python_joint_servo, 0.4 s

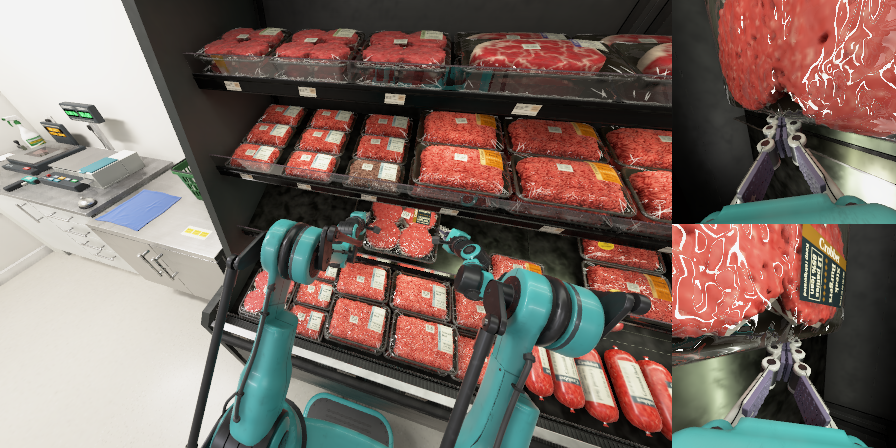R joints 9 45 139 43 35 -119, 817 -208 1106, 87 25 -42, 48 -22 85, 0. L joints -4 43 140 12 26 -91, 815 100 1108, 89 -15 -43, -45 -13 -88, 0. Torso joints 266. Camera 59 22 1778, 69 20 -70, 28 -96 0
right.servo_j([0.165, 0.785, 2.419, 0.750, 0.611, -2.077])
right.gripper.move(0.000)
left.servo_j([-0.072, 0.753, 2.439, 0.201, 0.449, -1.586])
left.gripper.move(0.000)
torso.move(0.266)

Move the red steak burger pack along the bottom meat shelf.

right.servo_j([0.311, 0.832, 2.379, 0.877, 0.718, -2.235])
left.servo_j([-0.251, 0.795, 2.411, -0.147, 0.441, -1.193])
